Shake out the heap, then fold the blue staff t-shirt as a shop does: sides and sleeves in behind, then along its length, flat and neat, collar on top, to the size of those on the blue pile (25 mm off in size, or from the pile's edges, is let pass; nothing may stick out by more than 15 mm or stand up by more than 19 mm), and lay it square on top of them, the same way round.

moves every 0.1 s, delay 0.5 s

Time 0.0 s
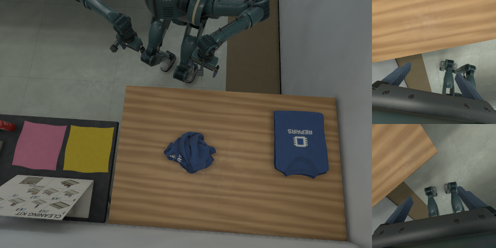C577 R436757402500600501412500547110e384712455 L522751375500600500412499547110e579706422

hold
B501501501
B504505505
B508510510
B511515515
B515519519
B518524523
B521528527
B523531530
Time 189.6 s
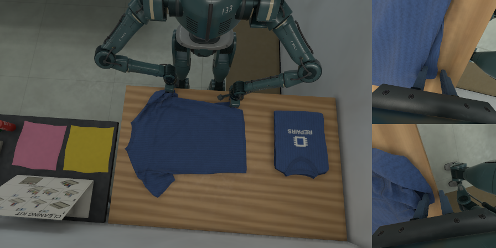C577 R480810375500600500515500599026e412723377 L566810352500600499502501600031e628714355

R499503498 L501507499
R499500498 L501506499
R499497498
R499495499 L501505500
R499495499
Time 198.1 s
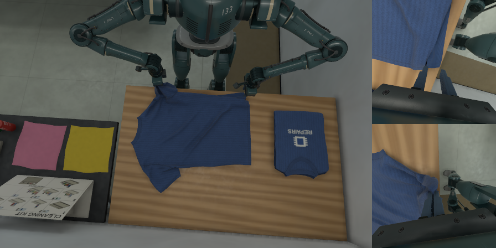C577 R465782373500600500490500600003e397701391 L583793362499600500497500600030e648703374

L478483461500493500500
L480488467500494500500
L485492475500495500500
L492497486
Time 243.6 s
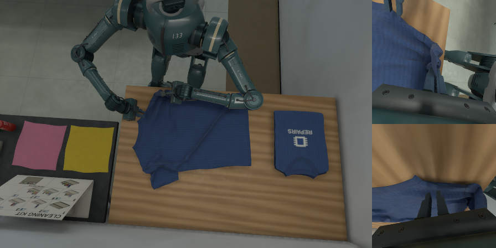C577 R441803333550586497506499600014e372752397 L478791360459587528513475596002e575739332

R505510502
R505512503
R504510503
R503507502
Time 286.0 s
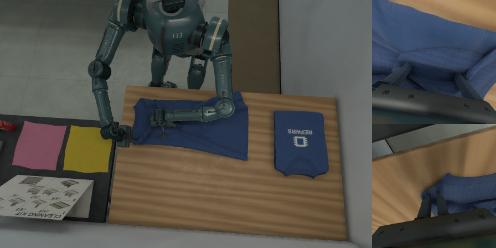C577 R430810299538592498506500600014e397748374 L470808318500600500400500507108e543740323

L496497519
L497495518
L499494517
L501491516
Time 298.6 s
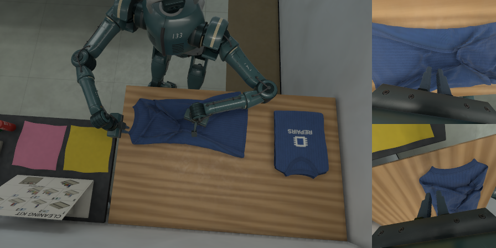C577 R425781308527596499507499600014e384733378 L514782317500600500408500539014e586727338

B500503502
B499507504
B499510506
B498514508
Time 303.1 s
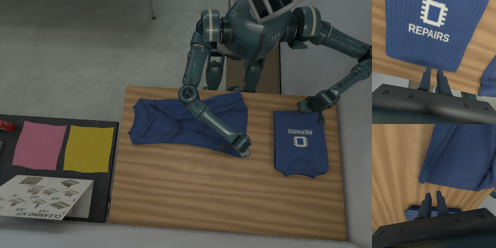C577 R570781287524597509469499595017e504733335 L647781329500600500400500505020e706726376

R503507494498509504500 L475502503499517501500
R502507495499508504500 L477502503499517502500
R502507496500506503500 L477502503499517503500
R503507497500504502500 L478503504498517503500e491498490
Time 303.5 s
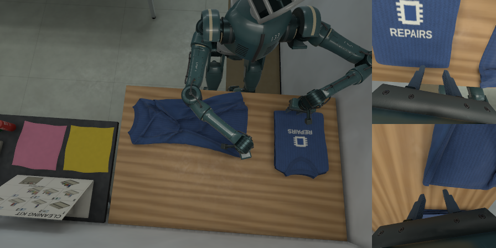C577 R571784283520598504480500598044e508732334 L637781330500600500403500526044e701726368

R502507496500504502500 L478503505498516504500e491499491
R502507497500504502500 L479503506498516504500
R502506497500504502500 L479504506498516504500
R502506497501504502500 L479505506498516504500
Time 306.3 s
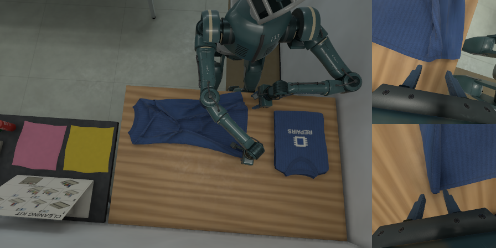C577 R575798276500600500519500598044e527736333 L592796348470595502498497600060e684740352

hold
L501500500501500500500
hold
L500500499
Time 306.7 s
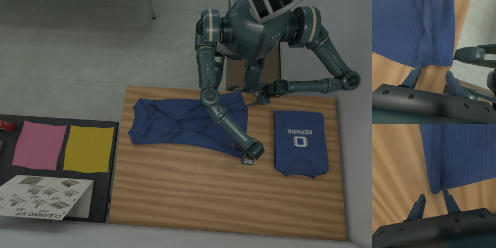C577 R575798276500600500519500598044e527736333 L588800354454589503495494600060e688745357

R500500500500500500497 L499500499500500500478
R499501501500501500500 L495500497499500498500
R499502502500503500500 L490501495499499495500
R498505504500505500500 L484503493498498491500
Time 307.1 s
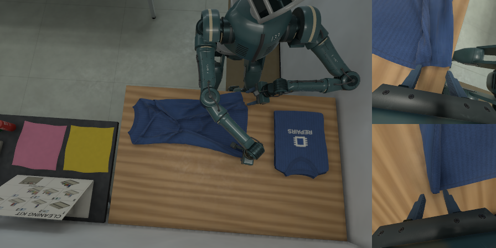C577 R575798276500600500519500598044e527735333 L587800355453588503495493600060e688746358

R498508504500506500500 L482504492498498489500
R498511503500506500500 L485505493498498488500
R499512502500506500500 L491507496498498489500
R500515502 L495511498498499493500
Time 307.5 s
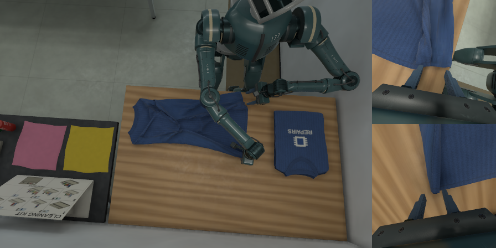C577 R575798276500600500520500598041e526736333 L587800355453588503494493600053e687746356

R500517501 L497514500
R500515500 L498514501
R500512500 L499512500
R500507500 L500507500
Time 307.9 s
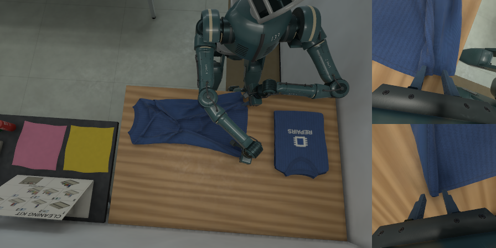C577 R574801278500600500527500596041e524737333 L580801352466594500491497600038e672746347

hold
hold
L500500500
hold
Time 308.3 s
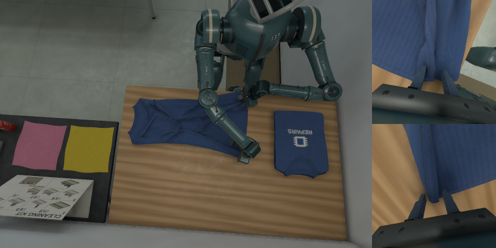C577 R574808279500600500531500595041e525741334 L578806351475597497490500599038e667748345

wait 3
R500500500500500500460 L500500500500499500490
L500500500500499500490
L500500500500500500490
L500500500500501500490
L500500500500500500490
L500500500500500500491
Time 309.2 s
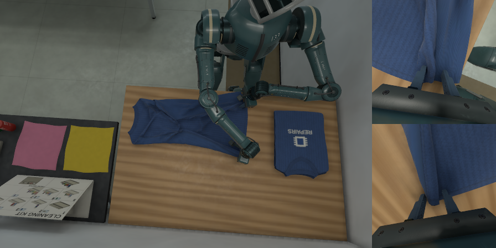C577 R574810279500600500531500595041e526741334 L578809351474597497490500600038e667749345

L500500500500500500491
L500500500500500500495
hold
hold
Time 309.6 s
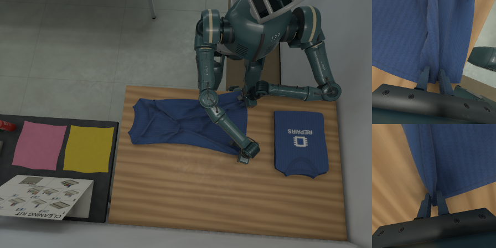C577 R574810279500600500531500595011e526741334 L578809351474597497490500599019e667749345

hold
hold
hold
hold
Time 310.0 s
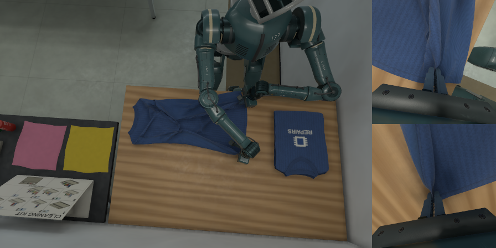C577 R574810279500600500531500595004e526741334 L578809351474597497490500599003e667749345

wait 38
R501497500 L500496500501501500500
R502493501500498500500 L501492499501502500500
R502488502500496500500 L502486498500503500500
R503484503500496500500 L503483499500504500500
R504483503500496500500 L503481498501505500500
R504484503501496500500 L503481498501505500500
R502486503501496500500 L502485499501504500500
R502490502500497500500 L501489500500503500500
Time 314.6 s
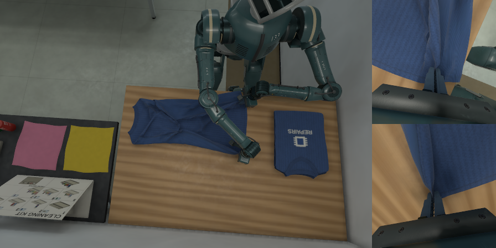C577 R574808279500600500530500595004e525741334 L578807351474597498491499600003e667748345

R501495501 L501495499e502494499
Le501495499
L500500500
hold
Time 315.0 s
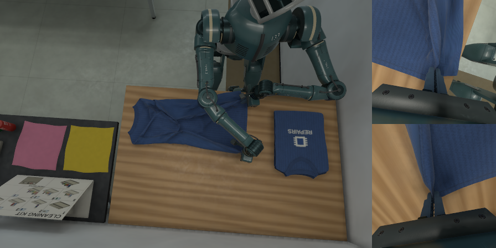C577 R576802280500600500524500597004e524737333 L580799350474597501498499600003e669743344

hold
hold
hold
hold
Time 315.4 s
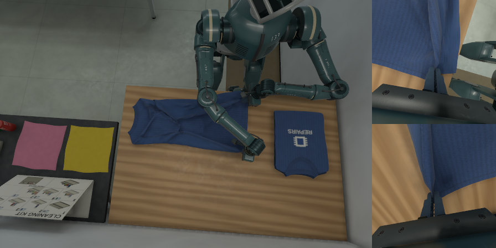C577 R576799281500600500521500598004e524736333 L580796350474597501500499600003e669740344

R501498504499498500500
R502495508498497500500
R503493513496496501500
R504494517495495501500
R504497518494495501500
R504500518494497500500
R503504518494498500500
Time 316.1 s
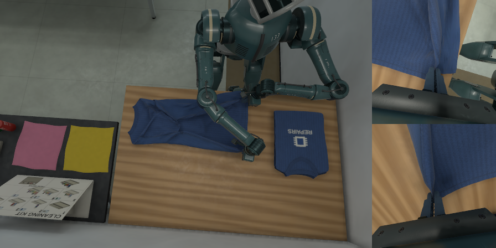C577 R577799281500600499520501598004e523736333 L580796350474597501500499600003e669740344

R503507518493499501500
R503510516493500501500
R502512514493500500500
R501515513494500500500
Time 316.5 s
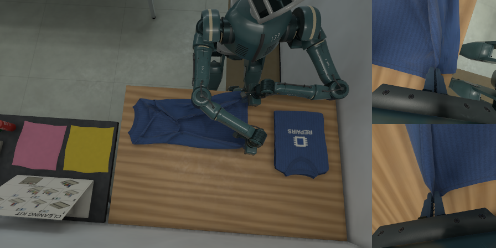C577 R578796288499600492514508599004e516734333 L580796350474597501500499600003e669740344

R502516512495500500500
R502514508496500501500
R501510505
R500506502499500500500
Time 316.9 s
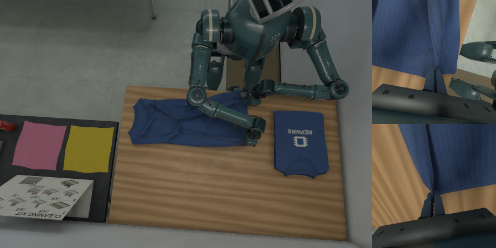C577 R580799296498598481512519597004e512735334 L580796350474597501500499600003e669740344

hold
hold
hold
hold
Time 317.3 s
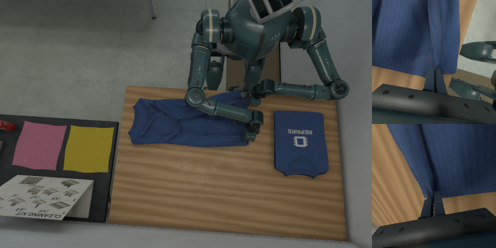C577 R580805300498596474512526596004e510738335 L580796350474597501500499600003e669740344

hold
R502500500
R503501500499499500500
R505502499
R507503499500499501500
R507502499
R504502499500499500500
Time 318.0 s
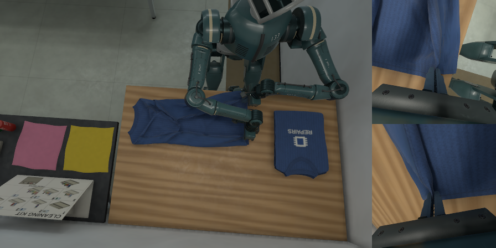C577 R580807301498596473512527595004e510739335 L580796350474597501500499600003e669740344

R502501500
hold
hold
hold
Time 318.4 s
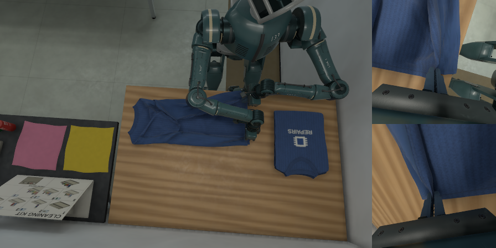C577 R582807301498596472511528595004e513739335 L580796350474597501500499600003e669740344

hold
R500500500500500500512
hold
hold
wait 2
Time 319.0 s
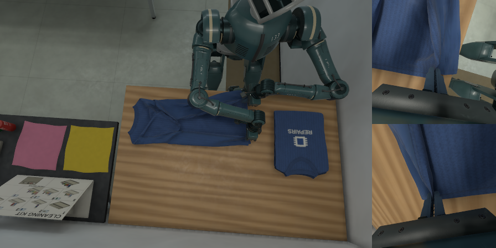C577 R584808301498596473510527596004e514740334 L580796350474597501500499600003e669740344

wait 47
R500498505
R501494510
R501486510502499500500
R500480507504498500500
R500478505505497500500
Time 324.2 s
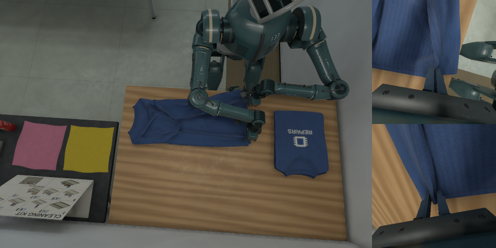C577 R584808301498596473510527596016e514740334 L580796350474597501500499600003e669740344

R500479502505496501500
R500482497503494501500
R501486493502493500500
R500487487501493499500
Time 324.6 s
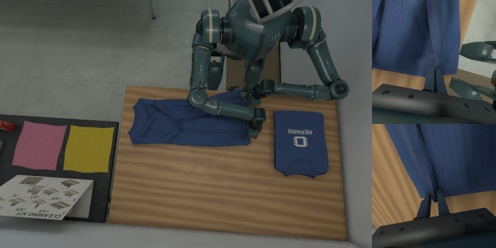C577 R584805304498596474510527596016e513738334 L580796350474597501500499600003e669740344

R500488483501493499500
R500490478501493500500
R501491474501493500500
R501493470501493500500
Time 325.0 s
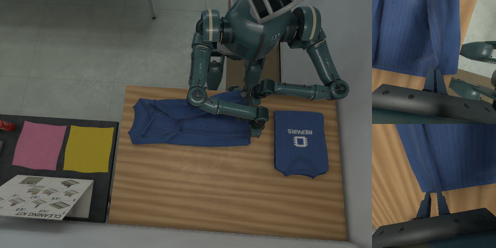C577 R584796304499598479503521598016e512734334 L580796350474597501500499600003e669740344

R501495468501493500500
R500497471501494500500
R500498478500496499500
R500499488
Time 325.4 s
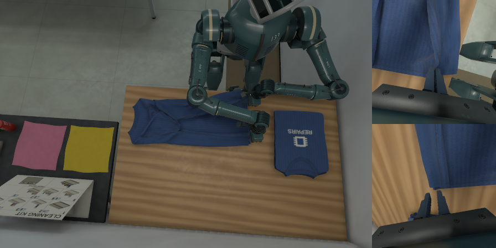C577 R584791297502598481493519598016e513731333 L580796350474597501500499600003e669740344

hold
hold
hold
L501496496501501500500
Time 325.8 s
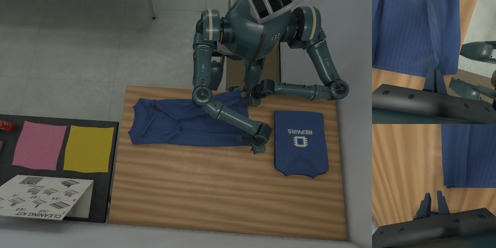C577 R584788284504599484483517597016e519730333 L580796350474597501500499600003e669740344

L502492492502501500500
L503488488503502500500
L503488485503502499500
L503492483504502499500
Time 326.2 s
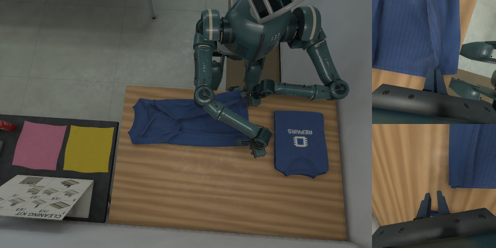C577 R584788281505598483482517597016e520730333 L580796350474597501500499600003e669740344

L502496482505502500500
L503501480506502501500
L503506480507501501500
L502509482507501501500
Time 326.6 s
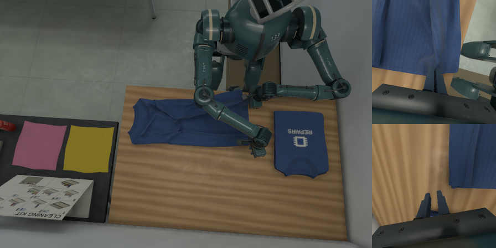C577 R584788281505598483482518597016e520730333 L581792346474597505503495600003e670738344

L501510484507501501500
L501512486507501500500
L501515488506501499500
L501518490506501499500
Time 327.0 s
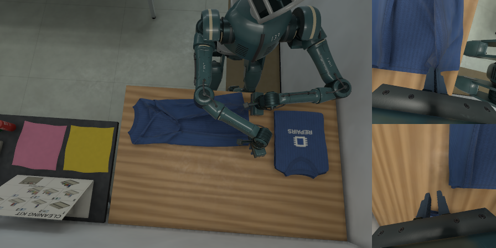C577 R584788281505598483482518597016e520730333 L582791338474596514505487599003e670738344

L501520491505501499500
L501517495504501499500
L500513497503500499500
L500507498
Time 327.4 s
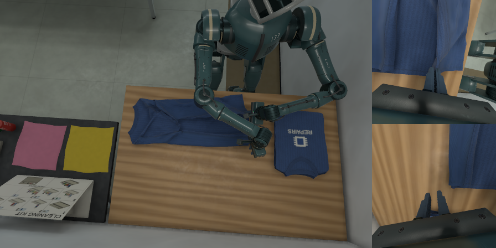C577 R584788281505598483482518597016e520730333 L582795332474594524507477597003e668741343

hold
L500500500500500500500
L500500500
L500499499
